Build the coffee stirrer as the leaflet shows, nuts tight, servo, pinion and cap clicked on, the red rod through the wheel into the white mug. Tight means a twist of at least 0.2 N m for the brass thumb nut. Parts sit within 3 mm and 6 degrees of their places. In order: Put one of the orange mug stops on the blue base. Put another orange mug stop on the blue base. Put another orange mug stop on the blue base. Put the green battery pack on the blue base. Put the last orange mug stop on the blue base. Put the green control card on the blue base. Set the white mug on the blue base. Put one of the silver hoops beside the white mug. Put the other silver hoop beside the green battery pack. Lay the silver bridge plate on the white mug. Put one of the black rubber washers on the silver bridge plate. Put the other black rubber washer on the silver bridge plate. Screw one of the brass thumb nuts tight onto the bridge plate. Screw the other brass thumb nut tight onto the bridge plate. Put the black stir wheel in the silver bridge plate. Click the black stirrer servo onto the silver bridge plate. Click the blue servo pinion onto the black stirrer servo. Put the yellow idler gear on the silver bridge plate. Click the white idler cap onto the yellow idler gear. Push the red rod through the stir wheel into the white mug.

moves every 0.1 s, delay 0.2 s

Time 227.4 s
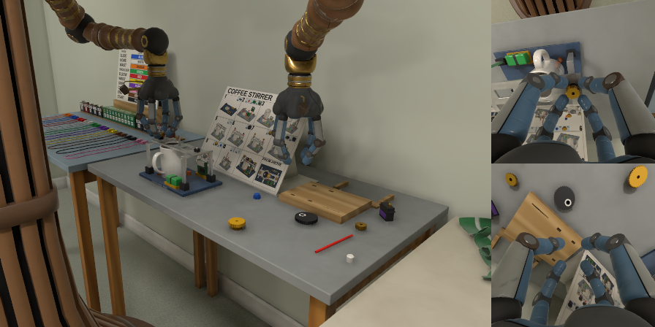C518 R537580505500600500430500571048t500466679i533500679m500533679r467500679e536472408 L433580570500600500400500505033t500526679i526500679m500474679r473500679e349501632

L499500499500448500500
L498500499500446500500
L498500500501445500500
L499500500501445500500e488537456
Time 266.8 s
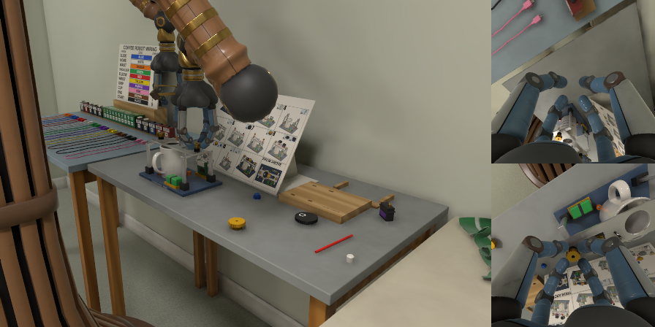C518 R467579535501600500536500593032t500474678i525500678m500526678r475500678e505530441 L429565637500600500549499587036t500528679i528500679m500473679r472500678e348429649

R499499499500447501500
R500499499500448501500
R500499499500448501500
R500500498500447500500
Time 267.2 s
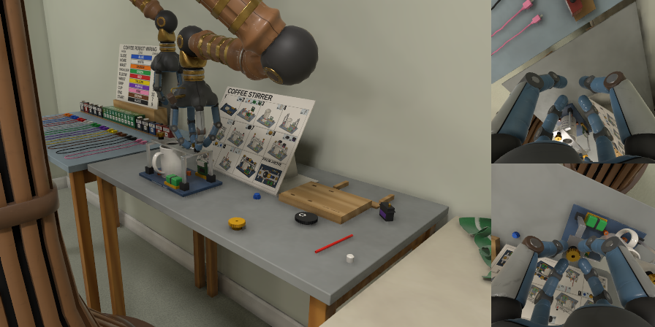C518 R467579535501600500457500590033t500474679i526500679m500527679r473500678e523513448 L429565637500600500549500587036t500528679i528500679m500473679r472500678e348429649

R500499498500448500500
R500499498500448501500
R500499499500448501500
R500499499500448501500
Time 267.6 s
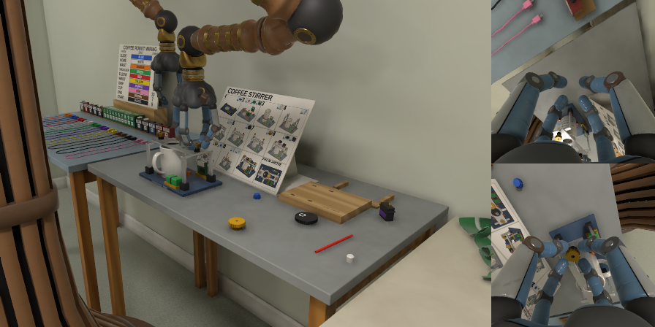C518 R467579535501600500405501530033t500474679i526500679m500526679r473500678e536495459 L429565637500600500549500587036t500528679i528500679m500473679r472500678e348429649

R499499499500448501500
R500499499500448500500
R500499498500448500500
R500499498500448501500
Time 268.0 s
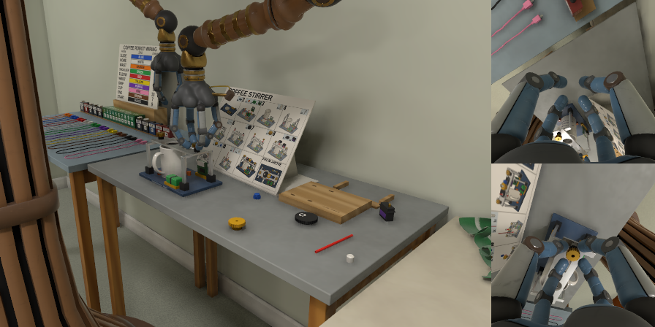C518 R467579535500600500413500452033t500474679i526500679m500526679r473500678e542476471 L429565637500600500549500587036t500528679i528500679m500473679r472500678e348428649

R500499499500448501500
R500499499500448500500
R500499499500448500500
R500499499500448500500
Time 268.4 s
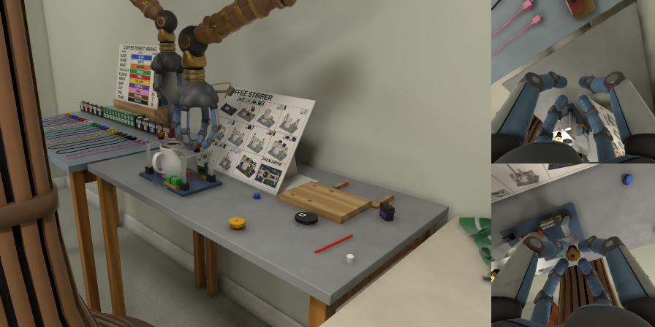C518 R467579535500600500475500403033t500474679i526500679m500526679r473500678e543459485 L429565637500600500549500587036t500528679i528500679m500473679r472500678e348428649

R500499498500448501500
R500500498499448501500
R500500499500452500500
R500500499500471500500
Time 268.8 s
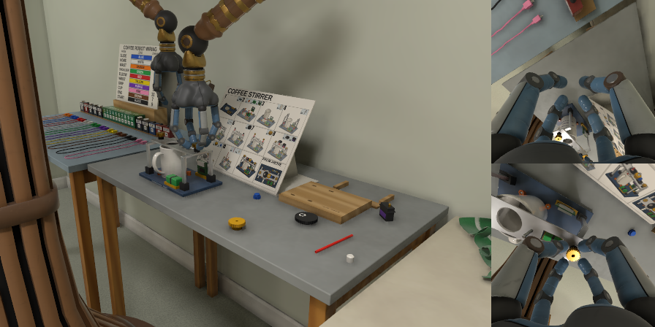C518 R467579535500600500554500416033t500474679i526500679m500526679r473500678e539443499 L429565637500600500549500587036t500528679i528500679m500473679r472500678e348428649

R500499498500491500500
R501500498500499500500
R501500498
Rt500503500i497500500m500498500r502500500
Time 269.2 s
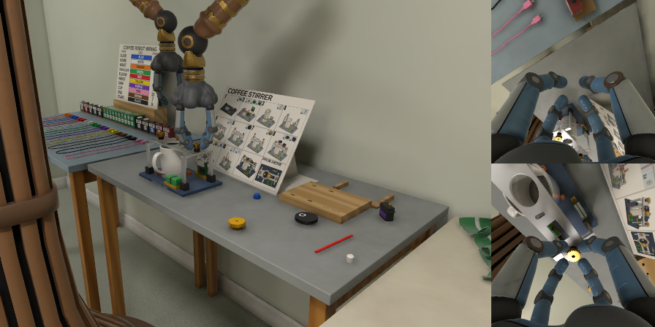C518 R467579535500600500580500440033t500474679i526500679m500526679r473500678e534435508 L429565637500600500549500587036t500528679i528500679m500473679r472500678e348428649

Rt500506500i495500500m500496500r504500500
Rm500495500r504500500
Rt500506500i495500500m500495500r504500500
Rt500506500i495500500m500495500r505500500
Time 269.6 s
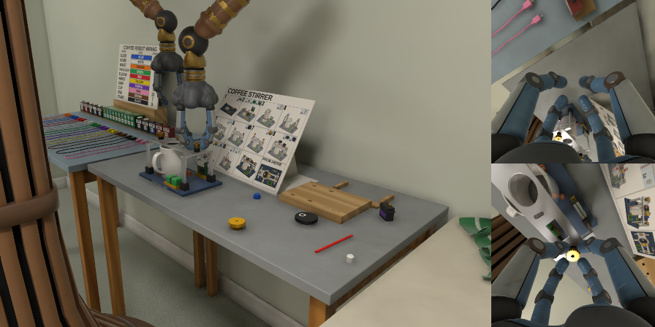C518 R467580535500600500580500440026t500478679i523500679m500524679r476500679e534435508 L429565637500600500549500587036t500528679i528500679m500473679r472500678e348428649

Rt500501499i495500500m500498500
Ri499500500m500500499r505500500
R500500498t500508496i491500495m500491495r507500496
Rt500515493i483500490m500483491r515500491
